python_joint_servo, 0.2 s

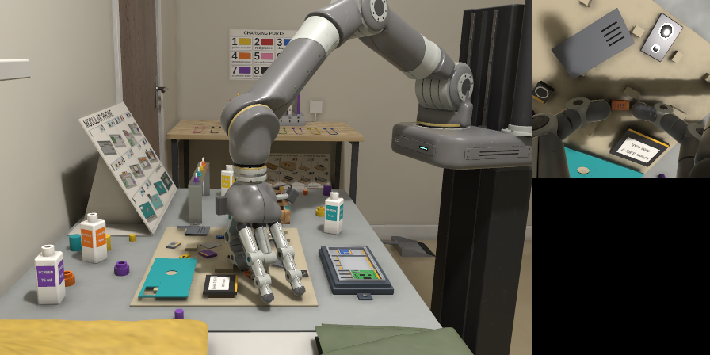R joints -22 59 9 69 -25 61 -86, 669 321 11, 0 2 -100, -20 98 2, 25, tips 0 -25 158, 30 124 158, 0 23 160, -30 125 157. Torso joints 728. Camera 914 1213 407, -29 -93 -23, -96 29 2
arm.servo_j([-0.388, 1.038, 0.160, 1.202, -0.441, 1.064, -1.494])
arm.gripper.move(0.025)
arm.move_thumb(0.000, -0.025, 0.158)
arm.move_index(0.030, 0.124, 0.158)
arm.move_middle(0.000, 0.023, 0.160)
arm.move_ring(-0.030, 0.125, 0.157)
torso.move(0.728)

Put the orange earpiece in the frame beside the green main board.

arm.gripper.move(0.016)
arm.move_thumb(0.000, -0.020, 0.158)
arm.move_index(0.030, 0.124, 0.157)
arm.move_middle(0.000, 0.018, 0.160)
